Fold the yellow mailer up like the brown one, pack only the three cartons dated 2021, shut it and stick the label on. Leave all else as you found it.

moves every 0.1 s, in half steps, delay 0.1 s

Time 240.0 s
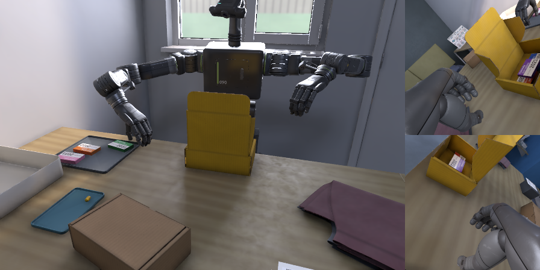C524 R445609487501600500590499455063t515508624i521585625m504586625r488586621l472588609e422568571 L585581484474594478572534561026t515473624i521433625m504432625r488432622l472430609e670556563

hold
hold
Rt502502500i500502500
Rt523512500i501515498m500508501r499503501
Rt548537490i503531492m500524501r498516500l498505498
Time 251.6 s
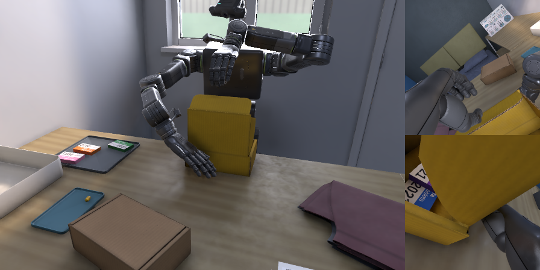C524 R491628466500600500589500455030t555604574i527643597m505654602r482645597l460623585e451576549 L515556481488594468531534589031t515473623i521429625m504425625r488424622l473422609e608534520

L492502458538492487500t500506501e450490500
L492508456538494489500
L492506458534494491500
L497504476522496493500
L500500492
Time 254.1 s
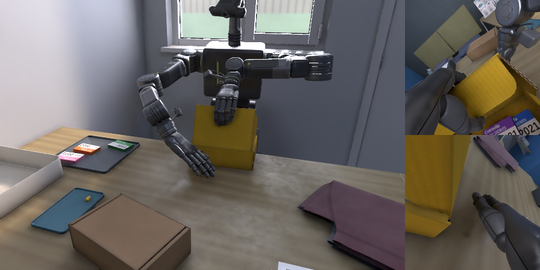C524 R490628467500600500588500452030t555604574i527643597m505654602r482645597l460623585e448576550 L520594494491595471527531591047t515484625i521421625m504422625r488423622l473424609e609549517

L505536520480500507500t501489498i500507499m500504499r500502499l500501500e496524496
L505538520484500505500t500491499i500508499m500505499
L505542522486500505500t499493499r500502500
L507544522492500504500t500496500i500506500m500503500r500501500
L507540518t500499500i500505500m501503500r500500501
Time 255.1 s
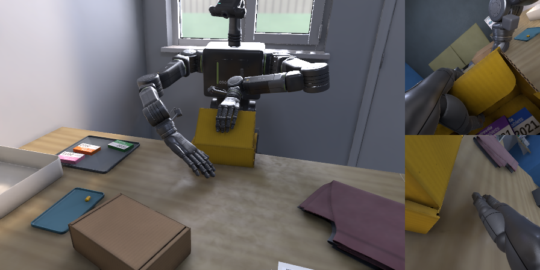C524 R490628467500600500588500452030t555604574i527643597m505654602r482645597l460623585e448576550 L522604499485587454525549584044t516479624i521419625m504420625r487422622l473425609e608558516

Lt500483497i499514499m500509499r500502499l500501500
Lr500503499
Lt500494499r500504499
L502508502t500501500i500509499m500505499r500501500
R500496502 Lt500506501i500506499m500503500
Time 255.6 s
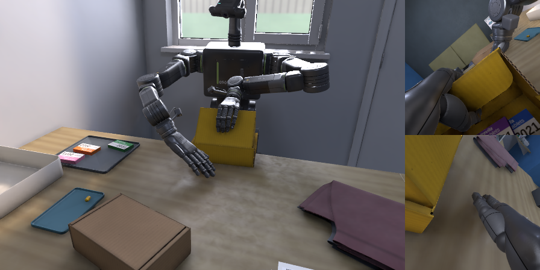C524 R490628467500600500588500452030t555604574i527643597m505654602r482645597l460623585e448576550 L522604499485587453525549584031t515469622i521423625m504423625r487424621l472426609e608558516

R484484497 Lt501506501i500504500
R462466491 Lt501504501m500502500
R446450498502500496500 L500506492t500502501i500503500
R444444512508498490500 L495506480t500501500i500503500m500502500
R451442536515496483500 L493504472
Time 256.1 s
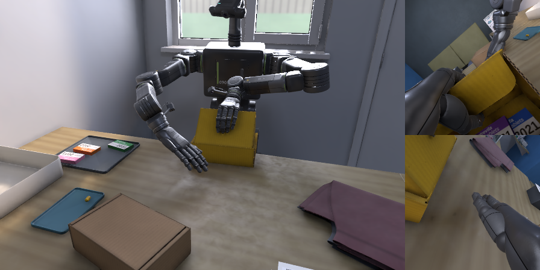C524 R483622466502600501588499452030t555604574i527643597m505654602r482645597l460623585e447573550 L522605499486588454525548584041t515479624i521423626m504423625r487424621l472426609e608558516

R460442556521494477500 L491504470i500502500e500496500
R465442569525492475500 L493502470t500499500
R467442573525492473500 L491502470
R469444573525492473500 L493502468t500500501
R469444573527492473500 L493504468t500499500
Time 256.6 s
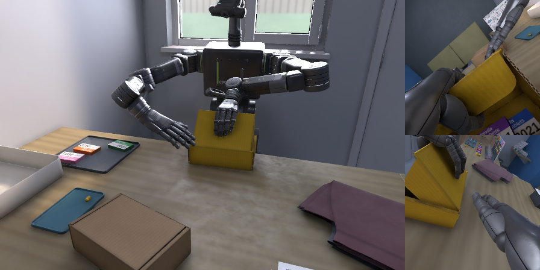C524 R474607481521596519589489456030t555604574i527643597m505654602r482645597l460623585e439570555 L519605492486588455525547584042t515480624i521423626m504423625r487424621l472426609e608557516

R475446571529492473500e473494523 L493504468t500499500
R487450569529494475500 L493502470
R512464556531496479500 L495502478
R542480540535498485500
R563494528536498489500
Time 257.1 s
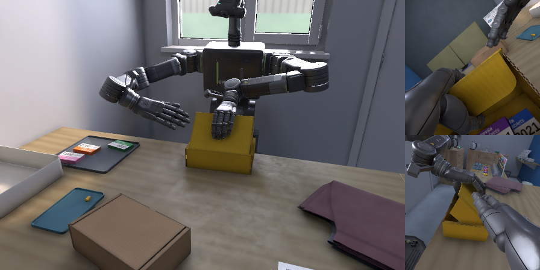C524 R473596499539580545588482456030t555604574i527643597m505654602r482645597l460623585e432571561 L517605486486588455525547584043t515481624i521423626m504423625r487424621l472426609e607558516

R569500519534500493500
R551502512522500495500
hold
R506498502502500500500
hold
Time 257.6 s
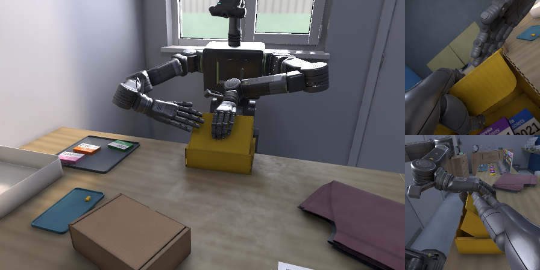C524 R483595502542571557587486454030t555604574i527643597m505654602r482645597l460623585e435574559 L517605486486588455526547584044t515481624i521423626m504423625r487424621l472426609e607558516

hold
hold
hold
R502500500
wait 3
R504504512
R507512522498502500500
R507516530498504500500
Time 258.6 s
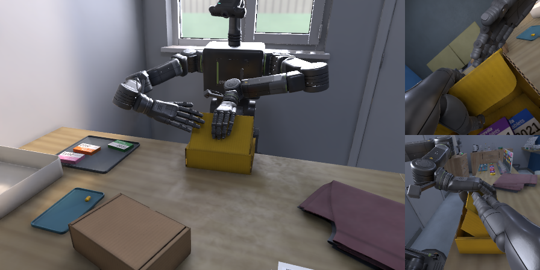C524 R483596503542571557587486454030t555604574i527643597m505654602r482645597l460623585e435574559 L517605486486588455526547584043t515481624i521423626m504423625r487424621l472426609e607558516

R507514528496504500500e471510531
R505516524494502502500e475506527
R505516518490502502500
R505516514488500502500
R504514512488500502500i499500501
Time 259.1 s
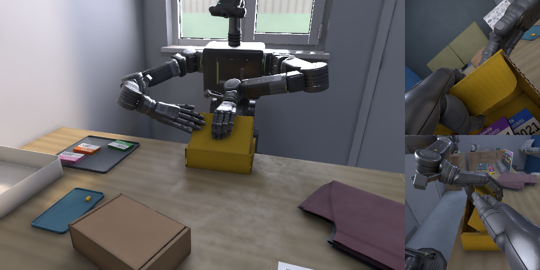C524 R484601508543574552586484452031t555604574i527644596m505655600r482645597l460623585e428577566 L517605486486588455526547584044t515482624i521423626m504424625r487424621l472426609e607558516

R504510510 L504494506500498500500t500497500
Rm499498502 L507484516502496500500e496488500
Rm499497503 L507478522e496484500
Ri499497504m499497504 L507476524502496500500e496484500
Ri499496504m499496504 L507478524e496488500
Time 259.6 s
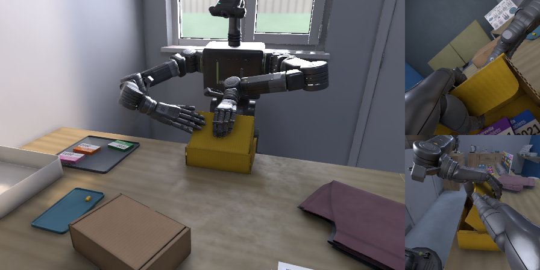C524 R485602509543577548586482453032t555604574i527645595m505655600r482645597l460623585e426578569 L518603489487589455524546585043t515482625i521424626m504424625r487424621l472426609e607556516

L507478524500496500500t500498500
R502504502500498504500m499497503 L507478524502496500500
Ri499498501m499498502 L507478522502496500500
Rm499498502 L507478524502496500500
R502500504i499498502m500501499 L507480522
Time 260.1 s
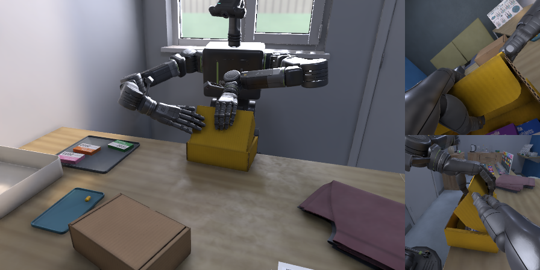C524 R485603508542577548586482453029t555604574i527644595m504651604r482645597l460623585e426579569 L520598495489589456521546587043t515483625i521425626m504425625r487424621l473425609e606554516

Ri500499501m501502498 L505486516500496500500
L502494506500498500500
Ri500499502 L502498502
Rm500501499
Ri500498503
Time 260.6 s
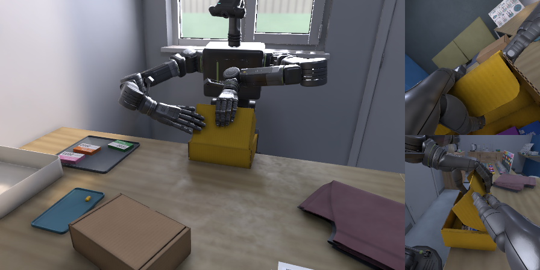C524 R484603509542577548587483453030t555604574i527645594m504653602r482645597l460623585e426579569 L520596497489589456520545587044t515483625i521425626m504425625r487424621l473426609e605553516

R502498500500500500500i500496505 L500498498
R502496498 L500500494496500502500
R500494494500502500500i500496505 L500502492494500502500
R500494492i500496504 L500504492494500502500
R500494492502502500500i500497503 L498504490494500502500
R500494492502502500500 L498506490492500502500
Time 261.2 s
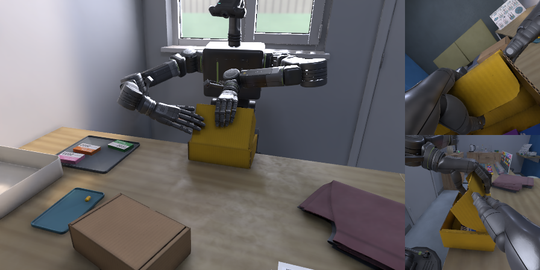C524 R484602507543577548586482452029t555604574i526642599m504653602r482645597l460623585e426578568 L520597495489588453520548585043t515483625i521425626m504425625r487424621l473426609e605554516

R500494492 L500508490492498502500
R498492492500502498500 L500508492492498502500e496504498
R500492492i500502498 L500506492492500504500e496502500
R500492494500502498500i500503497 L498504490490500504500
R500494494500504500500 L500506490492500504500
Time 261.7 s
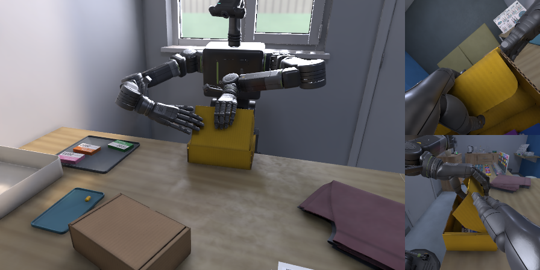C524 R483601505544576548585482451028t555604574i526641600m504653602r482645597l460623585e428578567 L519598492487584448519554582043t515482625i521425626m504425625r487424621l472426609e604555515

R500494494 L500506490492500502500
R498494492 L500506492492500502500
R500496494500502498500 L498506492492500504500
R500498496 L498508492492500504500
R502498498500502498500 L500508490492500504500
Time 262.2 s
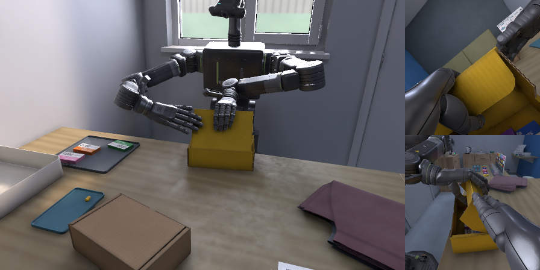C524 R483600503546575547584481449030t555604574i526643597m504653602r482645597l460623585e428577566 L518600490486581442517559579042t515482625i521425626m504425625r487424621l472426609e603557515

R502496496500502500500 L500506492492500502500
R502496498500504500500 L500506490492500502500
R502498498 L498506490492500504500
L500508490492500504500
R500498498500502498500 L500508492492500504500
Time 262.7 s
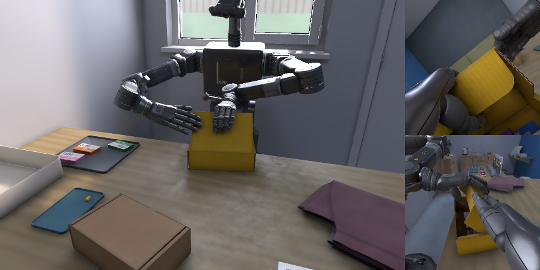C524 R483600502548575546582481447030t555604574i526643597m504653602r482645597l460623585e428578566 L517601487484576437516565575043t515482625i521424626m504425625r487424621l472426609e602559515

R500498498 L500508492492500502500
L500508490492500502500
R502498498500502500500 L498508490492500504500
L500508492494500504500
L500506496496502502500
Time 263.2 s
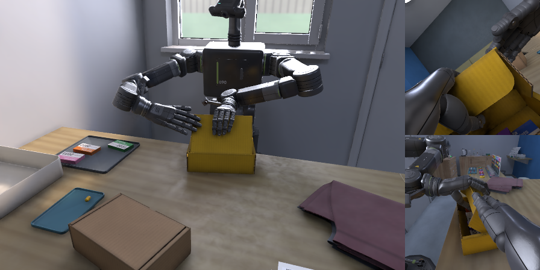C524 R483600501549574546581480446030t555604574i526643597m504653602r482645597l460623585e428578566 L517603484483572432515570570043t515482625i521423626m504425625r487424621l472426609e601561515

L502502498498502502500
hold
hold
R506498492504492506500
R509496484506484512500
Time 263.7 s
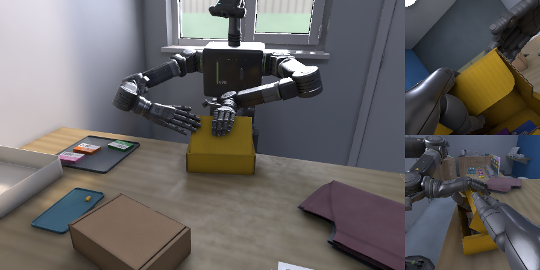C524 R483600501549574545581480445030t555604574i526643597m504653602r482645597l460623585e428578566 L516603484483570431515571569043t515482625i521423626m504424625r487424621l472426609e601562515

R511496482505482514500
R508498490502486512500 L502502500
R504504502
R502504508
R502504508
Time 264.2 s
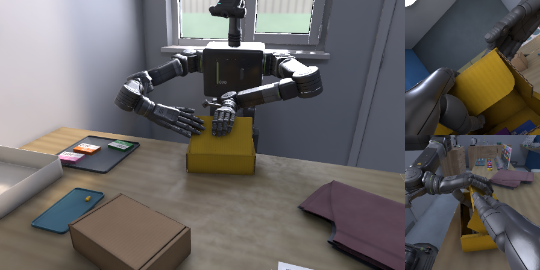C524 R483601499537576553588489454030t555604574i526644597m504654601r482645597l460623585e436574558 L516604484483570431515571569043t515482625i521423626m504424625r487424621l472426609e601562515

hold
Rm500498502
Ri501499501
Rm500498503
L500498502t500499500i500501500
R502500502r500499501 L502496508500500500500t500499500i500501500e496492500
R502502502 L502492512502498500500t500501500i500499500m500499500r500499500l500499500
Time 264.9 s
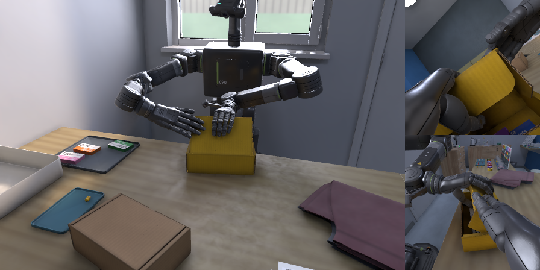C524 R483601499538576552588488453031t555604574i527644596m504654601r482645597l460623585e435575559 L516604484483570431515571569044t515483625i521423626m504424625r487424621l473426609e601562515

R502502502498498502500i500499501m500498503 L501490514502498498500t500501500i500498500m500498500r500498500l500498500
L501490514t500502500i500497500m500497500r500497500l500497500
L503490514500498498500t500502500i500497500m500497500r500496500l500496500
R502500502m500495505 L503490514t501507500i500492500m500492500r500491500l499486500
Ri499499501 L503490516500498500500t501513500i500488500m500488500r500487500l499484499
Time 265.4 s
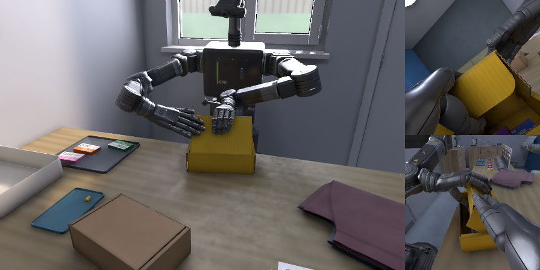C524 R483601499538577552588488454031t555604574i527644596m505654601r482645598l460623585e435575559 L517602487484571431515571569052t515487625i521420626m503421626r487421621l472423609e600561515

R502502504 L503490516500498500500t501515499m500488500r500488500l500485497
Rm499499501 L503492516t500512499r500493500l501491496
Rm499498501 L501494516502498500500l501497499
Rm499498501 L501494516t500502499
L500494512500498500500t500499500l500501500
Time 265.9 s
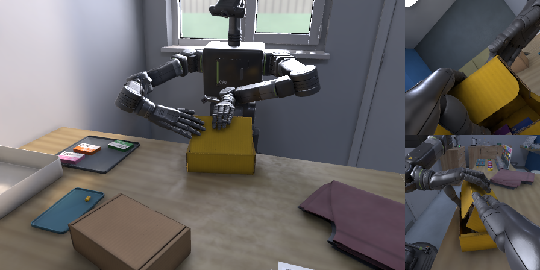C524 R484602499538577552588488454030t555604574i527643597m505654601r482644598l460623585e435575559 L517601490486571431514570570082t515505624i521408626m503408626r487407621l473405607e598561515

Rm499497503 Lt500497500
Lt500496500
Ri499499501 L502498502t500496500
Lt500496501
Ri499499502 Lt499500501i500497500m501497500r500496500l500497499
Ri500499502m499498503 L502494508502500500500t499507501i500491500m501491500r500491500l499493497
L503488516504498500500t500512498i500490499m500487499r500486500l499490495
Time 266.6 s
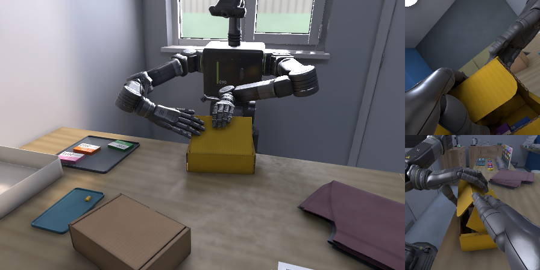C524 R484602499538577552588488454030t555604574i526643596m505653601r482645598l460623585e435575559 L517600492486571431513570570079t515501624i521407626m504407626r487407621l473406607e597561515

Ri500499501m499497504 L503484522506498500500t500513497i500492499m500489500l500493496e492488500
Ri500501500m499498503 L503486524i500495499l500496498
L503482524506500498500t500502499m500498500r500499500l501500500
Ri500499501 L501478524506498498500t500498501
R502498502i500499500 L501472522508498498500l500499500
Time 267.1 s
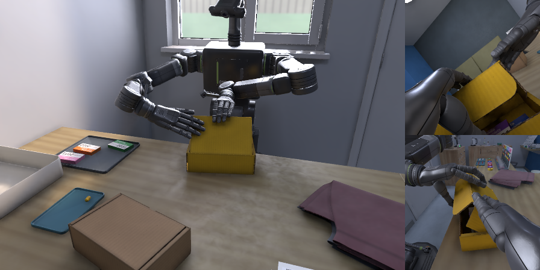C524 R483602499538577552588488454030t555604574i527644597m505654602r482644598l460623585e435575559 L517597497488574434513567573096t515515622i521395624m504394625r487393622l472397603e596559515

L501468520510500498500
L503460514512500500500
Ri500502497 L502452508512498500500e504472502
L502450494510496498500e506468502
Ri500502496m499499501 L499456482508498498500e508472504
